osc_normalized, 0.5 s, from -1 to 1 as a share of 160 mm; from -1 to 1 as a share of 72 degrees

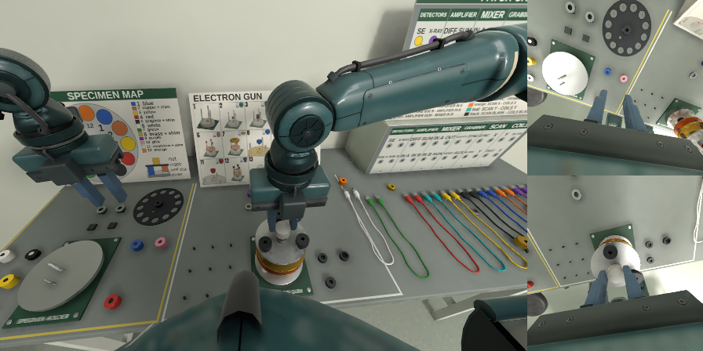R 302 -59 166, 1 0 -100, 1 -100 0, 29. L 374 270 190, 0 0 -100, 16 -99 0, 29. Base. Camera 112 -7 464, 73 -6 -68, -9 -100 0

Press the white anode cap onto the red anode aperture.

[0.001, -0.002, -0.059, 0.000, 0.000, 0.000, 1.00, 0.000, 0.000, 0.000, 0.000, 0.000, 0.000, 0.46, 0.000, 0.000, 0.000]
